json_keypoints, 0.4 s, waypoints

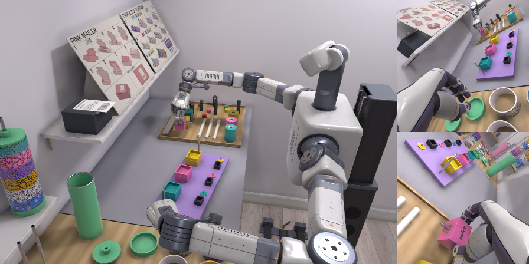R 634 -344 97, 17 0 -98, 0 100 0, 46, tips 15 16 124, 23 77 125, 6 77 125, -9 40 60, -21 40 54. L 490 424 172, 17 -29 -94, -47 81 -34, 5, tips 15 -37 124, 24 -57 125, 6 -56 126, -10 -40 66, -22 -39 60. Base. Camera 290 1060 861, 15 -85 -50, -98 -18 1
{"right": {"points": [612.8, -344.0, 215.6, 633.9, -377.4, 97.5, 633.7, -311.3, 97.3], "thumb": [15.0, 15.6, 124.4], "index": [23.2, 76.8, 125.4], "middle": [5.7, 76.7, 125.2], "ring": [-9.5, 39.8, 59.8], "little": [-21.0, 39.7, 53.9]}, "left": {"points": [469.3, 459.2, 285.0, 484.1, 434.0, 168.0, 495.7, 414.0, 176.4], "thumb": [14.7, -36.8, 124.2], "index": [23.7, -56.7, 125.4], "middle": [6.4, -56.1, 125.7], "ring": [-9.7, -40.5, 66.2], "little": [-21.6, -39.2, 59.9]}, "base": [0.0, 0.0, 0.000]}

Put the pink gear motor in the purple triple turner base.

{"right": {"points": [586.7, -244.4, 242.6, 605.7, -271.6, 124.4, 608.3, -220.1, 124.3], "thumb": [17.1, 44.5, 117.2], "index": [21.9, 61.2, 122.2], "middle": [5.4, 62.1, 121.2], "ring": [-10.4, 40.8, 57.1], "little": [-21.0, 40.5, 52.4]}, "left": {"points": [468.8, 459.4, 285.0, 483.7, 434.2, 168.0, 495.3, 414.2, 176.4], "thumb": [14.6, -36.8, 124.2], "index": [23.7, -56.8, 125.4], "middle": [5.9, -56.3, 125.5], "ring": [-9.7, -40.8, 66.3], "little": [-21.4, -39.3, 60.0]}}
